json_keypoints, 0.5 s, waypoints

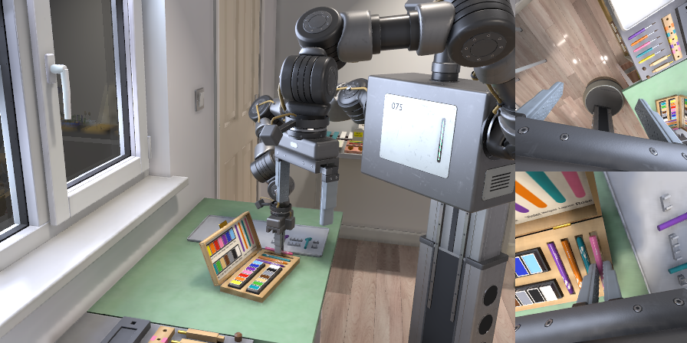R 223 -420 43, 0 0 -100, -85 -52 0, 9. L 598 177 457, 0 0 -100, 0 -100 0, 110. Base. Camera 1089 809 756, -51 -81 -29, -85 53 2
{"right": {"points": [222.7, -420.0, 163.1, 234.9, -412.3, 43.1, 210.6, -427.2, 43.1]}, "left": {"points": [598.3, 177.5, 577.3, 598.2, 112.5, 457.3, 598.2, 242.5, 457.3]}, "base": [0.0, 0.0, 0.000]}

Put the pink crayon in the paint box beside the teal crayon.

{"right": {"points": [222.3, -419.8, 152.5, 234.3, -412.2, 32.5, 210.3, -426.9, 32.5]}, "left": {"points": [598.3, 177.5, 577.3, 598.3, 112.5, 457.3, 598.3, 242.5, 457.2]}, "base": [0.0, -0.1, 0.000]}
